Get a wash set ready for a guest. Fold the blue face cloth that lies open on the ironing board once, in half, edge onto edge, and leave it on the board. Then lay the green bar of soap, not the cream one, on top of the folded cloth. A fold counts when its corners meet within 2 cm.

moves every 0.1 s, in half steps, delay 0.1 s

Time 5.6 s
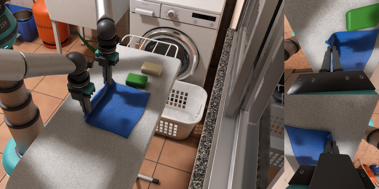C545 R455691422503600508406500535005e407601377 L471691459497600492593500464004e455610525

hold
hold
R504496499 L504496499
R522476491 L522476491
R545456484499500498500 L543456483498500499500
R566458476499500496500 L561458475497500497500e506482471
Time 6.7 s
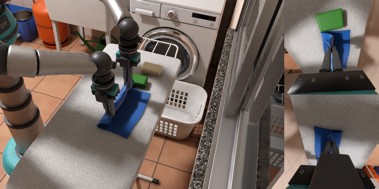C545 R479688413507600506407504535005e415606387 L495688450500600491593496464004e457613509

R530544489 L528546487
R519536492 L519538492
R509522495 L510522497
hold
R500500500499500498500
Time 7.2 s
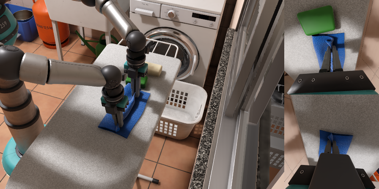C545 R484696411507600506407505535005e418613392 L500695448502599490593495464004e455618502

R500500500 L497506503500500500500
hold
hold
hold
R502500499500500500510 L501504502500500500510
R506500498500500500517 L502504501500500500516
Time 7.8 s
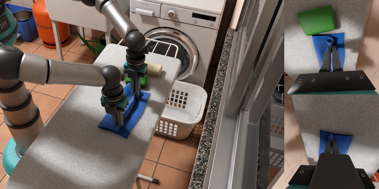C545 R484696411508599506407505535005e418613392 L500696448502599490593494464006e455618502

R508500500 L504504501
R508500498500500500511 L508500498500500500509
R513496496499500496500 L513496494499500496500
R520494492498500492506 L519494492498500492506
R524492490496500489500 L524492490497498490500
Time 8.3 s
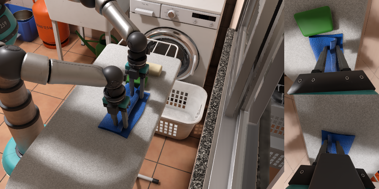C545 R487696411510599506407507535032e419614393 L502696447504599489593493464033e455619501

R526492490494500487504 L526492490495500489504
R526490488494500487500 L526490490494500487500e502488501
R524484490496500489504 L527484492496500487504
R519470492498500492500 L519470492498500492500
R511462495 L511462495
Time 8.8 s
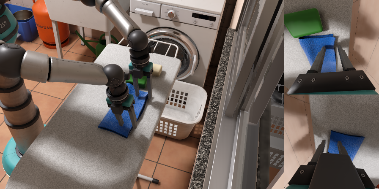C545 R493693408520598502408518535042e419612393 L509693445514598486592482465042e455617500

R506472498 L506474498
L502492499
hold
hold
R493466483500500500507 L520504511496500489482
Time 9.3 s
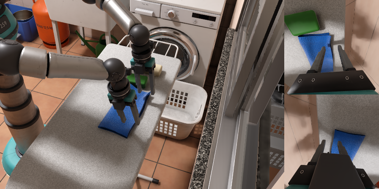C545 R495688407521598501408519535042e419610393 L510688444515598485592481465042e456614500

R486436460500500500513 L537512520491500478478
R479434437 L531526518492500481500
R470452423501500502503 L517538507495500489500
R469466411 L507538502
R469474413 L502528501
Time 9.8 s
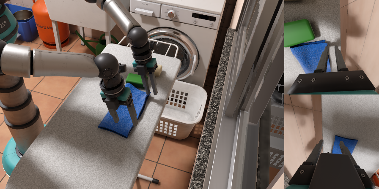C545 R490674392521598501408519535056e410601381 L516694447527594480588468466020e456618506

R471482427e469488468 L500514500
R477488440 L500502500
R489494466 L500490500
L500476500
R500500500 L501460502e506472506
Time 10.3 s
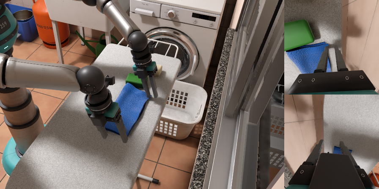C545 R484670377521598502408519535056e405600375 L516695447527594480588468466020e456618506

L500452500
L500468500
L500490500
hold
hold
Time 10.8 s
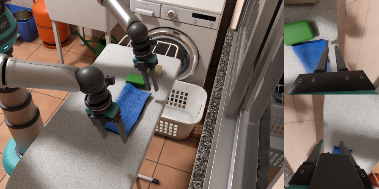C545 R484670377521598501408519535056e405600375 L517687448527594480588467466020e456614507

L495492506506516498509
L491486511510530497519
L490484516512536498500
L489488518512538498516
L487490519512536498500
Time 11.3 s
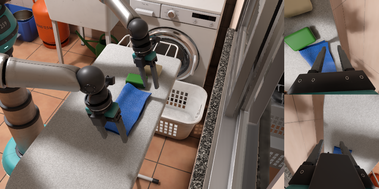C545 R484670377521598501408519535056e405600375 L514684451524595482576470442048e457612511

L487492519511536496510
L487492519511536496500
L487492519512536498510e498484515
L487494521512536498500
L487494521512536498510
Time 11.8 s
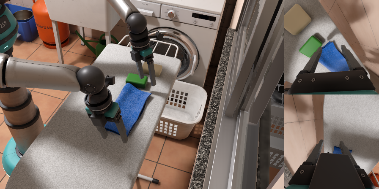C545 R484670377521598501408519535056e405599375 L511682456520597485551477417067e457609515

L485496519512536498500
L487494519510536497500
L486496521512536498500
L486498521512536498500
L487500521512536498500
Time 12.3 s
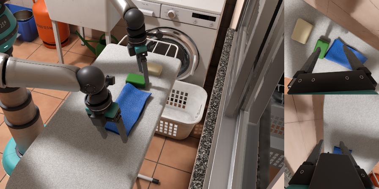C545 R484670377521598501408519535056e405600375 L507681461518598489522485403077e456608519

L487500521511536496500
L487500521511536496500
L487504521512536498500e497492511
L489510518510534499500e500494506
L490514516510532499500
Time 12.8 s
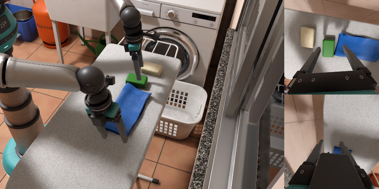C545 R484670377521598501408519535056e405600375 L503682466517598494487496401077e456606523

L494510508506520500500
hold
hold
L500500500
L501506502
L503530503500502500500
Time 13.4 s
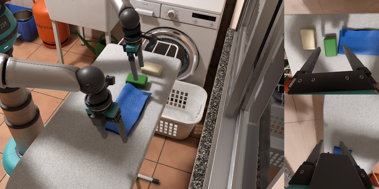C545 R484670377521598501408519535056e405600375 L502683468516599496475500403077e456607524

L506554506499504498500
L506558505
L505544503
L502524499500500500500
hold
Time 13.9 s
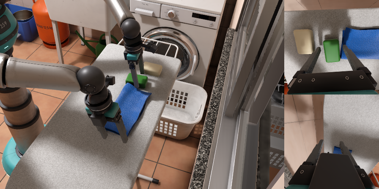C545 R484670377521598501408519535056e405600375 L504696469517598495473500404077e456613522

hold
L500500500500500500493
hold
L500500500500500500493
L500500500500500500493
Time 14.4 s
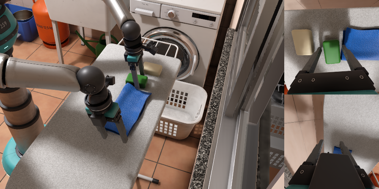C545 R484670377521598501408519535056e405600375 L504696469517598495473500404069e456613522

hold
L500500500500500500493
hold
L500500500500500500493
hold
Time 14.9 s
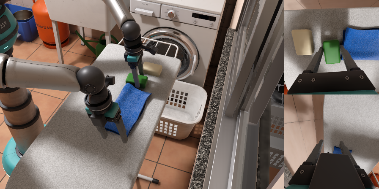C545 R484670377521598501408519535056e405600375 L504696469517598495473500404055e456613522

hold
L500496500
L499476498500500500493
L499452496
L498436492e501462504
L495436491
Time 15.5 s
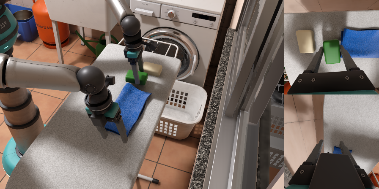C545 R484670377521598501408519535056e405600375 L503689468517598495473500404054e456611523

L498460492
hold
R500500500
hold
L498496492
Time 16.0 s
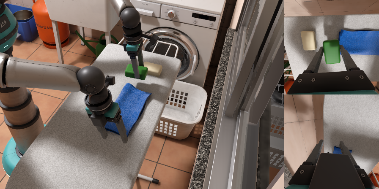C545 R484670377521598501408519535056e405599375 L503682467517598495473500404054e456606523

L490488461500502500500
L483480426500506500500
L479484404500506500500
L477494398500506500500e500498412
L477508398500506500500
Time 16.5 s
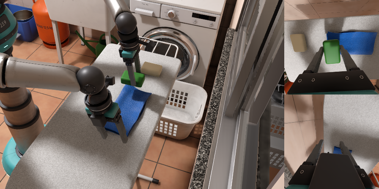C545 R484670377521598501408519535056e405599375 L499679450516599495470500405054e457606513

L479518404500506500500
L481538424500506500500
L488556447
L495554470498502499500
L496542489
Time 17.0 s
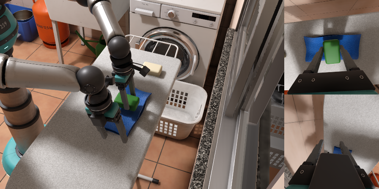C545 R484670377521598501408519535056e405600375 L495689430516599495465500406054e453612490

L500522500
L501506502
hold
hold
L500500500501500502516
hold
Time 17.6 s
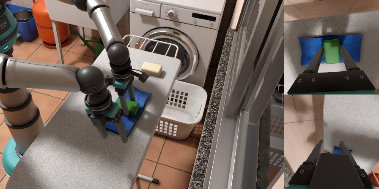C545 R484670377521598501408519535056e405600375 L495693429517598494465500406054e453616489

hold
hold
L498482501
L494450502e507462510
L492422509
